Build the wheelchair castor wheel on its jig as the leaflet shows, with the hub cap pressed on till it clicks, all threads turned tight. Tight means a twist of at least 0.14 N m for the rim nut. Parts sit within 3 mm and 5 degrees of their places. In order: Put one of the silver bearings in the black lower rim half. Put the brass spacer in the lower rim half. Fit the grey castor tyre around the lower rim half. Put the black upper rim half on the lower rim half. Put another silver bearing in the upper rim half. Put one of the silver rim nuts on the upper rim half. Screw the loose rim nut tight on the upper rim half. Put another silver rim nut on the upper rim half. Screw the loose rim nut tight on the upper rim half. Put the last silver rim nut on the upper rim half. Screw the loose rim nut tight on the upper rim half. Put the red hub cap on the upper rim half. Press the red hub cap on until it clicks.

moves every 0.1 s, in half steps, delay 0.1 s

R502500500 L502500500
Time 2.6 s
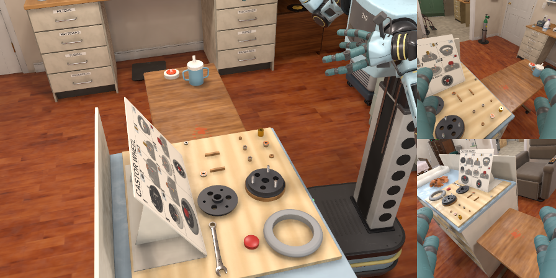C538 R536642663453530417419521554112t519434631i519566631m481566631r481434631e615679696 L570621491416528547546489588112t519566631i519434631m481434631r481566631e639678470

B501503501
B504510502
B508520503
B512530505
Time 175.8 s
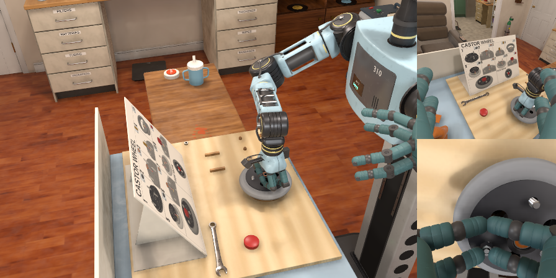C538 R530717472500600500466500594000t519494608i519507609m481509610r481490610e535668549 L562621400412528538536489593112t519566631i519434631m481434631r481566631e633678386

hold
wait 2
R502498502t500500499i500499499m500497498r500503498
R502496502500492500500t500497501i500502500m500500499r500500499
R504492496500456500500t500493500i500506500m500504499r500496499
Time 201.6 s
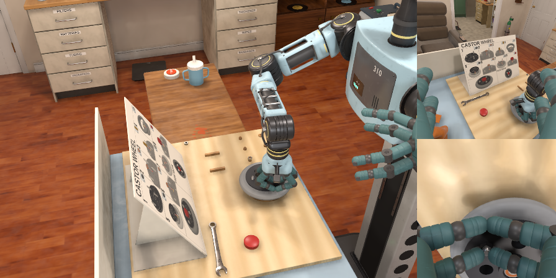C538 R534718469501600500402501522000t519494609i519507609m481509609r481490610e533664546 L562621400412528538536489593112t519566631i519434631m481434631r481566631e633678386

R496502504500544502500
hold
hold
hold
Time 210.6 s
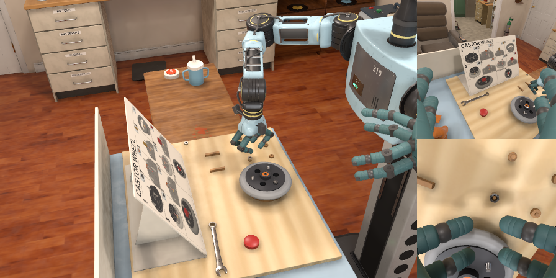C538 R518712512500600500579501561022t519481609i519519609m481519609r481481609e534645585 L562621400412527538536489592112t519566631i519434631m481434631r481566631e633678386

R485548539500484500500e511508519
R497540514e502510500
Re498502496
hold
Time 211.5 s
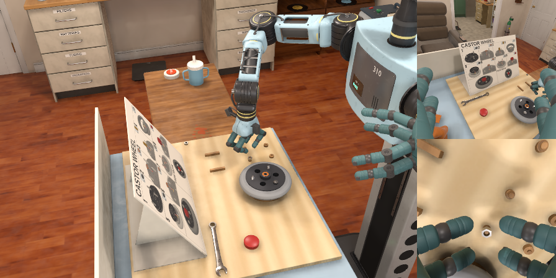C538 R516719516500600500575500567022t519481609i519519609m481519609r481481609e536646588 L562621400412528538536489593112t519566631i519434631m481434631r481566631e633678386

R502550500
R502550502
R502540502
R502530502
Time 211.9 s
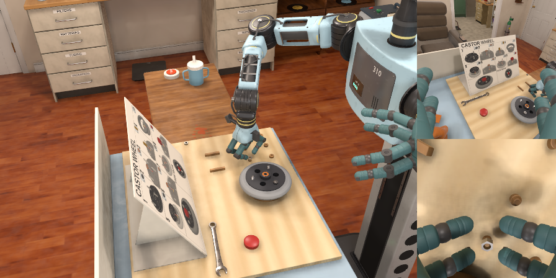C538 R516727516500600501574499567022t519481609i519519609m481519609r481481609e535650586 L562621400412528538536489593112t519566631i519434631m481434631r481566631e633678386

R502518502
R502508502
hold
hold
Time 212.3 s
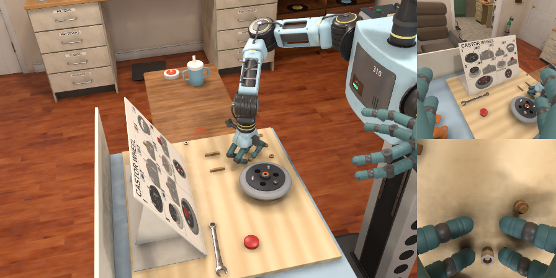C538 R516730516500600501575500567022t519481609i519519609m481519609r481481609e535651586 L562621400412528538536489593112t519566631i519434631m481434631r481566631e633678386

R502490502m500500501
R502480502t500499501
R502480502
hold
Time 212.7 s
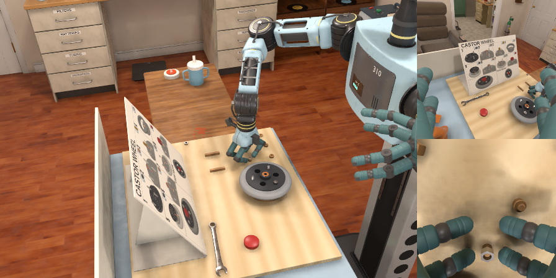C538 R516728516500600501574500567022t519480609i519519609m481519609r481481609e536650586 L562621400412528538536489593112t519566631i519434631m481434631r481566631e633678386

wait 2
R500498502
hold
Rt500506499i500495500m500495499r500505500
hold
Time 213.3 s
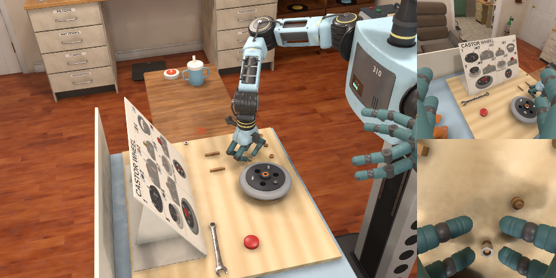C538 R516727516500600501575500567022t519480610i519519609m481519609r481481609e536650586 L562621400412528538536489593112t519566631i519434631m481434631r481566631e633678386

Rt500505500i500495500m500495500r500505500
Rt500505500i500495500m500495500r500505500
Rt500505500i500495500m500495500r500505500
Rt500505500i500495500m500495500r500505500
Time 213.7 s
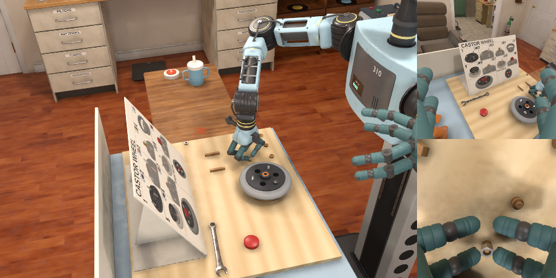C538 R516727516500600501575500567007t519489609i519512609m481512609r481488609e536649586 L562621400412528538536489593112t519566631i519434631m481434631r481566631e633678386

Rt500505500i500495500m500495500r500505500
Rt500505500i500495500m500501500r500499500
Rt500504500i500495500m500501500r500499500
Rt500501499i500499499m500497499r500503499
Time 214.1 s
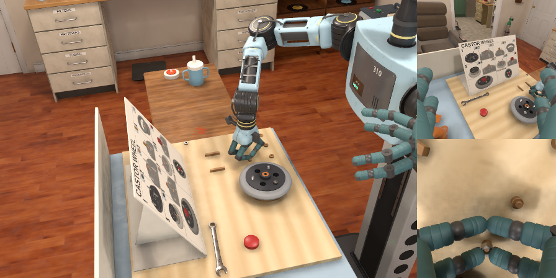C538 R516727516500600501575500567000t519494609i519507609m481510609r481490609e536649586 L562621400412528538536489593112t519566631i519434631m481434631r481566631e633678386

Ri500498498m500496499r500504499
Rt500501499m500496499r500504499
R502500502t500501499
R502498502
R502494502
R502488502
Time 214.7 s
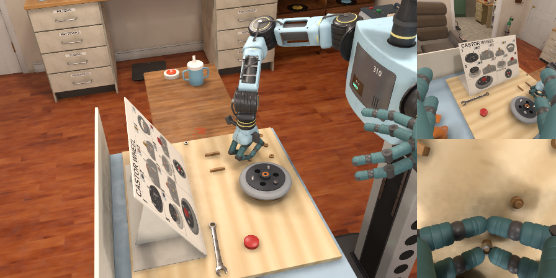C538 R516727516500600501575500567000t519494609i519507609m481510609r481490609e536649586 L562621400412528538536489593112t519566631i519434631m481434631r481566631e633678386

R502480500
R502472500
R502472502
hold
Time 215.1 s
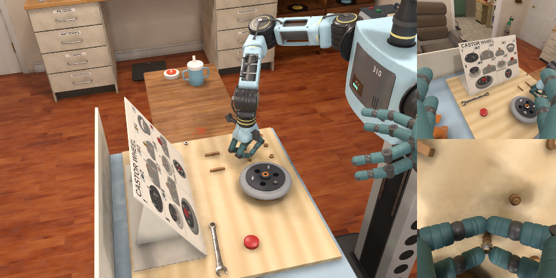C538 R516724516500600501575500567000t519494609i519507609m481510610r481490610e536648587 L562621400412528538536489593112t519566631i519434631m481434631r481566631e633678386

hold
hold
hold
R509484485500486500500
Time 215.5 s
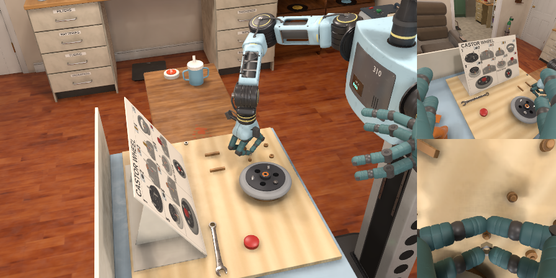C538 R516722516500600501575500567000t519494609i519507609m481510610r481490610e536647587 L562621400412528538536489593112t519566631i519434631m481434631r481566631e633678386

R518468465500470500500
R531454436500448500500
R540448417500430500500
R545446405500420500500
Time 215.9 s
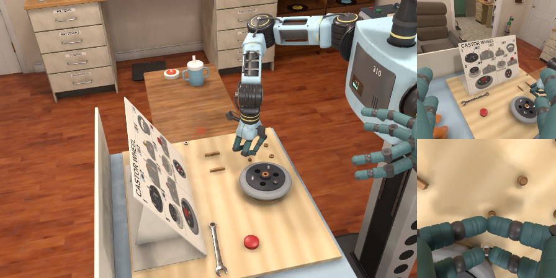C538 R520715507500600501555500584000t519494609i519507609m481510610r481490610e532646580 L562621400412528538536489593112t519566631i519434631m481434631r481566631e633678386

R545450405500422500500e474478418
R535470426498438500500e481482429
R525492452498458500500e489492451
R514504477498478498500e496502476
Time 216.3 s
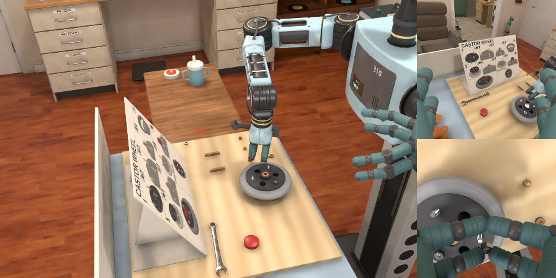C538 R525710494499600501520499598000t519494609i519507609m481510610r481490610e529643570 L562621400412528538536489593112t519566631i519434631m481434631r481566631e633678386

R507504492
R502502500500498500500
R502500502
hold
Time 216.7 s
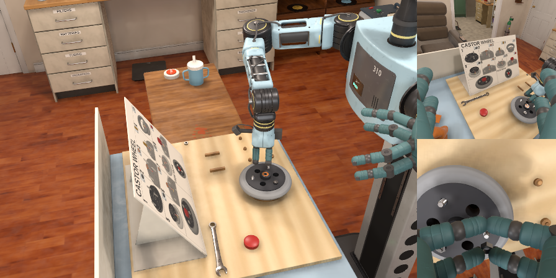C538 R526710492500600501514499599000t519494609i519507609m481510610r481490610e528643567 L562621400412528538536489593112t519566631i519434631m481434631r481566631e633678386

hold
R500514504498500500500
R500528504
R500532504
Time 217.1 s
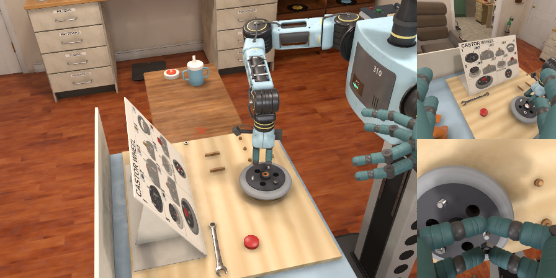C538 R526712492500600500514500599000t519494609i519507609m481510610r481490610e528644567 L562621400412528538536489593112t519566631i519434631m481434631r481566631e633678386

R500524502
R502518502
R502512502
R502510502
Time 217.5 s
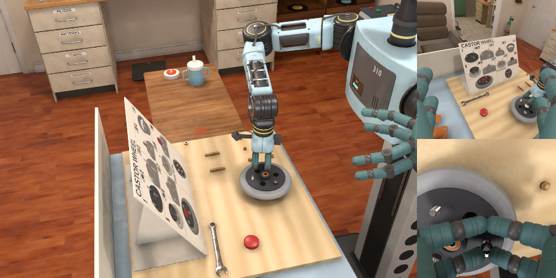C538 R526716492500600500514500599000t519494609i519507609m481510610r481491609e529646567 L562621400412528538536489593112t519566631i519434631m481434631r481566631e633678386

hold
hold
hold
R503500508500534500500
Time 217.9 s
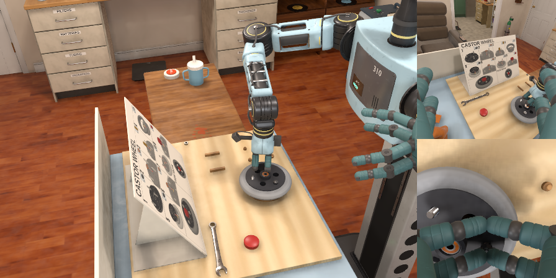C538 R526717492500600500514500599000t519494609i519507609m481507608r481493608e529646567 L562621400412528538536489593112t519566631i519434631m481434631r481566631e633678386

R505500514500570500500
R509500517500594500500
R511500517500602500500
R513500517500604500500
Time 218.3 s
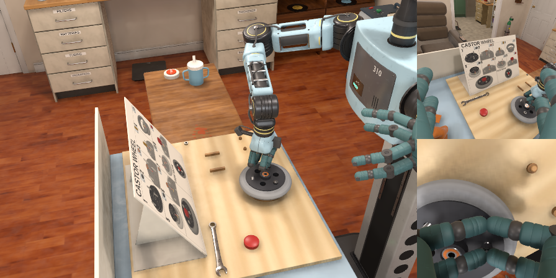C538 R527717494500600500551500586000t519494609i519507609m481507608r481493608e529647568 L562621400412528538536489593112t519566631i519434631m481434631r481566631e633678386

R513500515500604500500e503506512
R515500511500604500500
R515500509500604500500
R518500505500604500500
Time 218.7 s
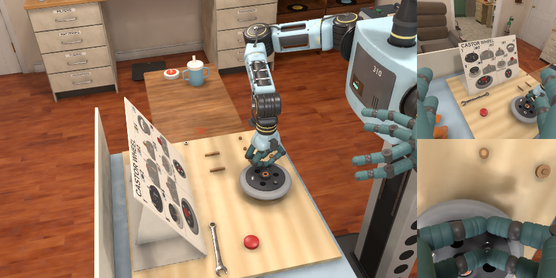C538 R529717496500600500592500540000t519494609i519507609m481507608r481493608e530649571 L562621400412528538536489593112t519566631i519434631m481434631r481566631e633678386

R518500505500604500500
R520500501500604500500
R520500499500604498500
R518500495500604498500e501510490
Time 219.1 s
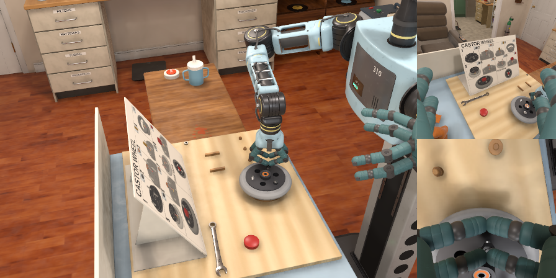C538 R533717496500600500596500471000t519494609i519507609m481507608r481493608e531652572 L562621400412528538536489593112t519566631i519434631m481434631r481566631e633678386

R517500493500604500500
R515500491500604500500
R513500489500604500500
R511500489500604500500
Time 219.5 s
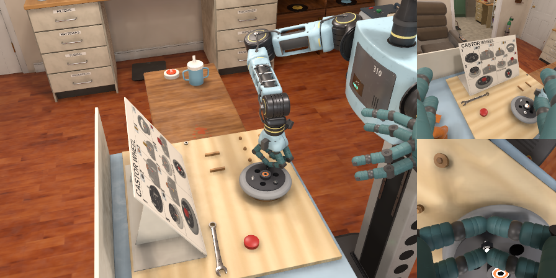C538 R535717494500600500567500426000t519494609i519507609m481507608r481493608e531654570 L562621400412528538536489593112t519566631i519434631m481434631r481566631e633678386

R507500486500604500500
R505500486500604500500
R503500486500604500500
R501500486500604500500e503516486
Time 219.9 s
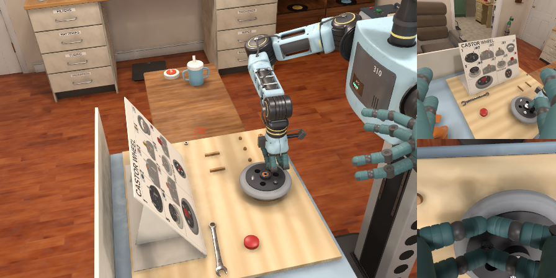C538 R536717492500600500510500401000t519494609i519507609m481507608r481493608e531657568 L562621400412528538536489593112t519566631i519434631m481434631r481566631e633678386

R499500486498604500500e503514486
R497500486498604500500
R495500488498598500500
R497500492500568500500
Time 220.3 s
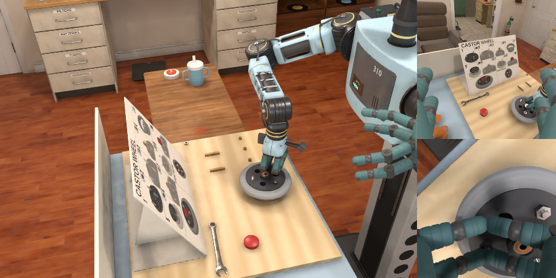C538 R535717489500600500450500413000t519494609i519507609m481507608r481493608e532660565 L562621400412528538536489593112t519566631i519434631m481434631r481566631e633678386

R498500498500536500500
hold
hold
hold
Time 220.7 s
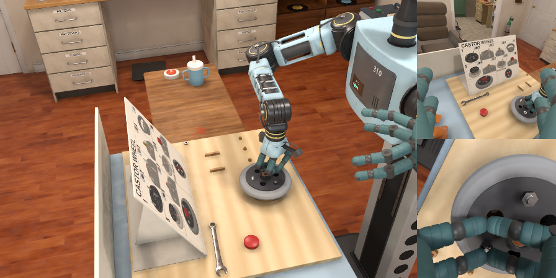C538 R535717488500600500432500427000t519494609i519507609m481507608r481493608e532662564 L562621400412528538536489593112t519566631i519434631m481434631r481566631e633678386

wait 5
Ri500499499
R502496504500492500500t500497500i500502500m500503501r500497501
R505494510500456500500t500493500i500506500m500506501r500494501
R507490517500414500500t500492500i500507500m500507501r500493501
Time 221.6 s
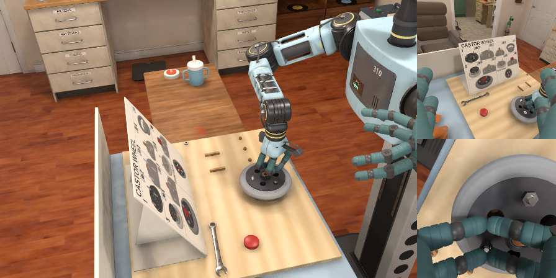C538 R535717488500600500434500425000t519492609i519508609m481508608r481492608e532662564 L562621400412528538536489593112t519566631i519434631m481434631r481566631e633678386

R507492521500384500500
R506494523500372500500e493472518
R502498524500368500500e495472518
R498498522500366500500e495472518
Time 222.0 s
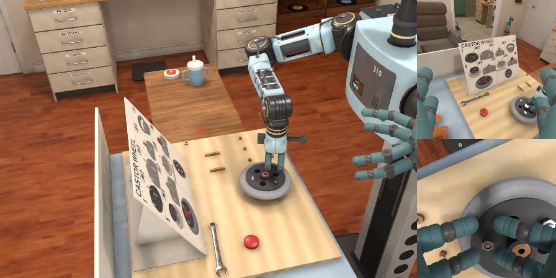C538 R535716491500600500495500400013t519485609i519514609m481514609r481486609e532658567 L562621400412528538536489593112t519566631i519434631m481434631r481566631e633678386

R494500522500366500500e497476516
R491500519500368500500e497478514
R487498517500368500500e497478512
R485500515500368500500e497480510
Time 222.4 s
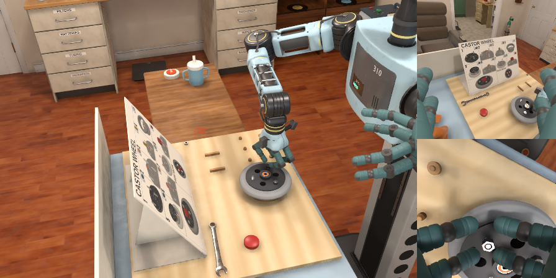C538 R534716494500600500568500427013t519485609i519514609m481514609r481486609e531654570 L562621400412528538536489593112t519566631i519434631m481434631r481566631e633678386

R483500511500366500500e496478504
R481500509500366502500
R480500503500366502500
R480504499500368502500
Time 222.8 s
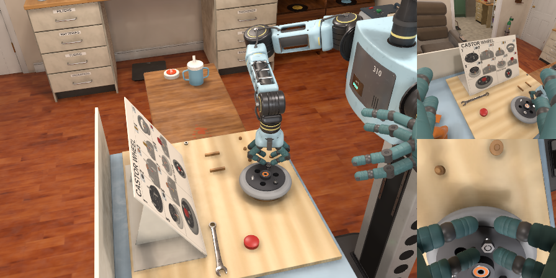C538 R531716496500600500600500498013t519485609i519514609m481514609r481486609e530650572 L562621400412528538536489593112t519566631i519434631m481434631r481566631e633678386

R482508495500368500500
R484508493500374500500
R490506493500410500500
hold
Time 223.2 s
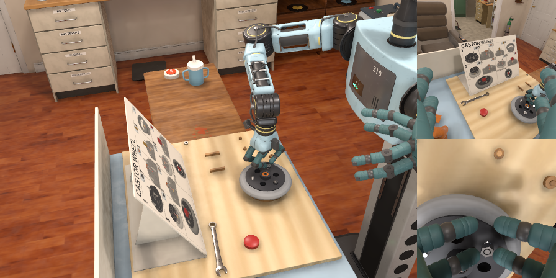C538 R528717495500600500570500572013t519485609i519514609m481514609r481486609e530649570 L562621400412528538536489593112t519566631i519434631m481434631r481566631e633678386

hold
hold
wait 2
R502500504500502500500t500505500i500495500m500495500r500505500
R502502504500504500500
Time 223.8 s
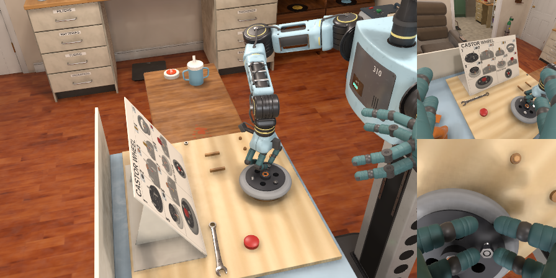C538 R527717494500600500565500576013t519485609i519514609m481514609r481486609e530649569 L562621400412528538536489593112t519566631i519434631m481434631r481566631e633678386

R502502504500506500500t500505500m500495500r500505500
R502500502500508500500t500505500i500495500m500501500r500500499
R504502502500512500500t500505501m500501500r500499500
R504502504500520500500t500505501i500495501
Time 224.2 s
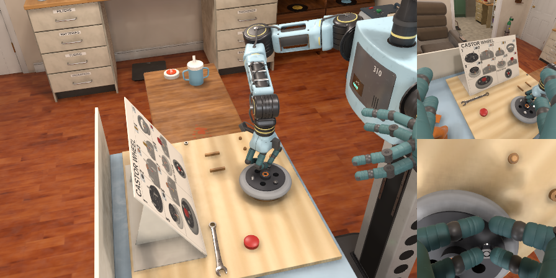C538 R527717495500600500567500574000t519492609i519508609m481512609r481489609e530649570 L562621400412528538536489593112t519566631i519434631m481434631r481566631e633678386

R510500507500554500500t500500499i500499499m500497499r500502499e502502506
R513500511500590500500i500499498r500503499e503506510
R519500509500616502500m500497499e503510508
R520502507500626500500r500502499e504512504
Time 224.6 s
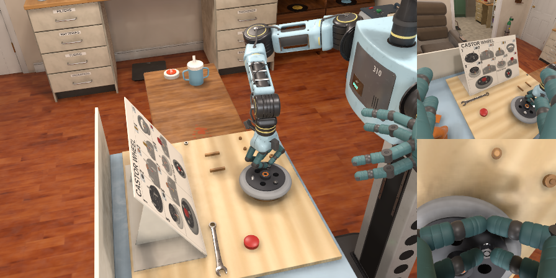C538 R529717495500600500585500553000t519493609i519507609m481511609r481490608e530649571 L562621400412528538536489593112t519566631i519434631m481434631r481566631e633678386

R522502504500628500500t500503498i500497498m500495498r500504498e504516502
R520502499500630500500i500496497m500495497r500505497
R520502495502630500500t500502500i500498499m500496499r500503499
R519502491500630500500t500501500i500499500m500497499r500502499
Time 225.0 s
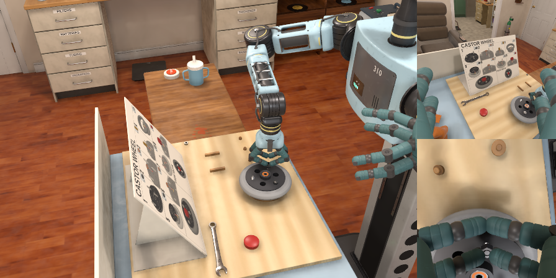C538 R532717496500600500598500481000t519494608i519506608m481510608r481491608e531652572 L562621400412528538536489593112t519566631i519434631m481434631r481566631e633678386

R517502489500630498500
R513504487500630498500t500500499r500502499
R509504485500630498500e503522482
R505502482500630500500e503522480
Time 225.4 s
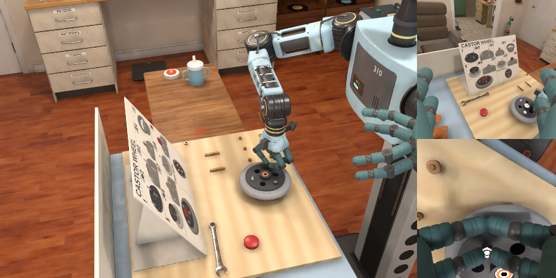C538 R535717494500600500557500418000t519494609i519507608m481510608r481491608e531656570 L562621400412528538536489593112t519566631i519434631m481434631r481566631e633678386

R501502482500630500500e503522480
R497502482500630500500e505524480
R495502484500630498500t500501500e505524482
R493502485500622498500e505522484
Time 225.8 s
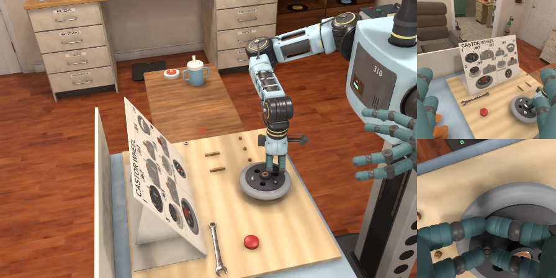C538 R536717490500600500483500401000t519493608i519507608m481510608r481491608e532660566 L562621400412528538536489593112t519566631i519434631m481434631r481566631e633678386

R493502491500586500500
R496502498500546500500
hold
hold
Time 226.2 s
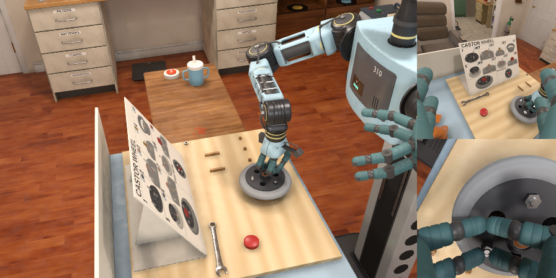C538 R535717488500600501433501426000t519493609i519507608m481510608r481490608e532662564 L562621400412528538536489593112t519566631i519434631m481434631r481566631e633678386

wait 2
Rt500500499i500500499m500498499r500501499
R502498504498492500500t500497500i500503500m500501500r500499500
R505492510498456500500t500494500i500506500m500504500r500496500
R507488517498414500500t500493501i500507501m500504501r500495501
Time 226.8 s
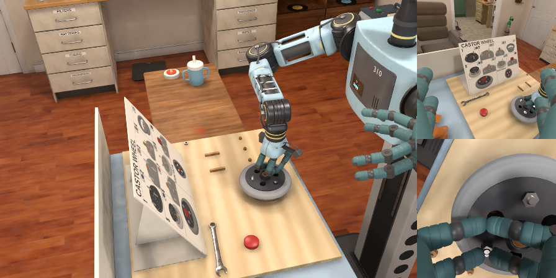C538 R535717488500600500434501425001t519491609i519508608m481510608r481490608e532662565 L562621400412528538536489593112t519566631i519434631m481434631r481566631e633678386

R509488521500384500500
R507494521500370500500
R502498522500368500500m500501500
R498498522500366500500e495472518
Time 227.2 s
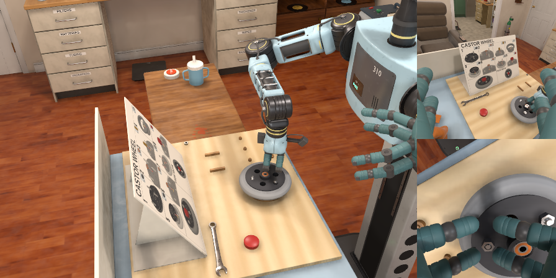C538 R536716491500600500496500400012t519486609i519514609m481514609r481486609e532658568 L562621400412528538536489592112t519566631i519434631m481434631r481566631e633678386

R494500522500368500500e495470516
R490500521500368500500
R487500517500368500500
R485498515500366500500
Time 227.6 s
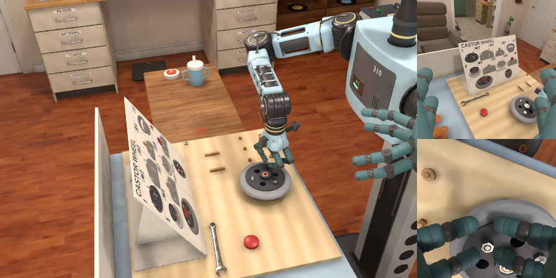C538 R534716494500600500568500427013t519485609i519514609m481514609r481486609e531654571 L562621400412528538536489593112t519566631i519434631m481434631r481566631e633678386

R483498511500366502500
R481498507500366502500
R480502503500368500500
R480504499500368500500e494480494
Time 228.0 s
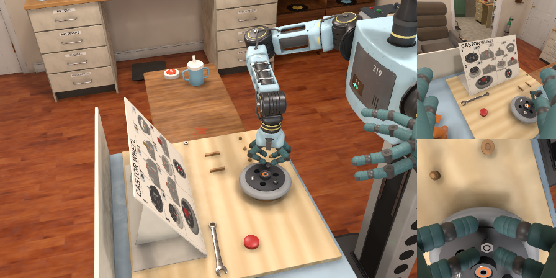C538 R531716496500600500600500498013t519485609i519514609m481514609r481486609e531651572 L562621400412528538536489593112t519566631i519434631m481434631r481566631e633678386

R482508495500366500500e495484492
R484510493500374502500e495488488
R490506495500410502500e497494490
Re498496496
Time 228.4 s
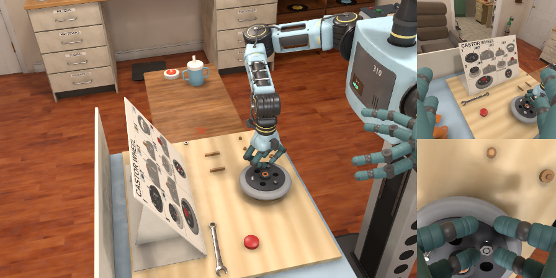C538 R528717495500600500578500562013t519485609i519514609m481514609r481486609e530649570 L562621400412528538536489593112t519566631i519434631m481434631r481566631e633678386

R500500500498484500500
hold
hold
hold
